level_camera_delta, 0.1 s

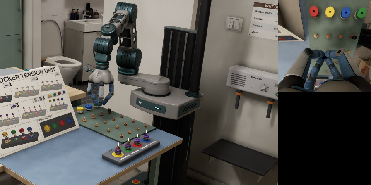R -129 606 1703, 0 100 0, 99 0 15, 11, tips 0 -14 157, 15 0 157, 0 16 157, -15 0 157. Base. Camera 722, 3 31 95, 100 -9 0

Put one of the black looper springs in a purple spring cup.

R533495457500500500489t500504498i492500496m500494497r508500496 B500500500
